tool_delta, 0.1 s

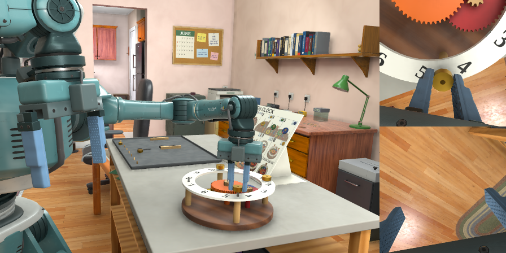R -162 142 455, 12 99 -4, 36 0 93, 110. L 136 304 832, -1 100 -2, 96 0 -29, 25. Base. Camera 424, 0 17 98, 100 -3 0

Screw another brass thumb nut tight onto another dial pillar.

R500500500 L500500506500500500475 B500500500
